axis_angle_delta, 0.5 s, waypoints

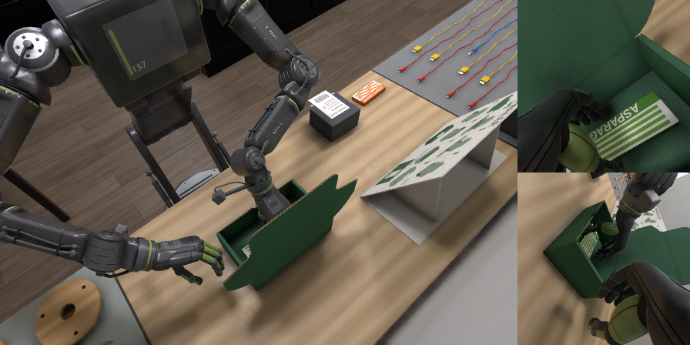R 516 -183 109, 49 10 -86, -1 99 11, 30, tips 15 24 124, 21 69 125, 4 70 125, -13 70 121, -28 73 110. L 511 16 32, 1 -1 -100, -100 -2 -1, 67, tips 14 -6 124, 21 -88 125, 4 -88 125, -13 -88 121, -27 -89 109. Base. Camera 819 -171 807, -52 28 -81, 60 80 -10

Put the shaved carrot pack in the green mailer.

right position: 0.0 0.0 0.0; rotation: -1.00 -0.06 0.00 0.1; gripper: 3.0; thumb: 0.0 0.1 0.0; index: 0.0 0.0 0.0; middle: 0.0 0.0 0.0; ring: 0.0 0.1 0.0; little: 0.0 0.0 0.0
left position: -2.1 4.7 8.3; rotation: 0.64 -0.49 -0.59 0.1; gripper: 7.5; thumb: 0.1 0.4 0.0; index: 0.0 -0.4 0.0; middle: 0.0 -0.4 0.0; ring: 0.0 -0.4 0.0; little: -0.1 -0.5 -0.2
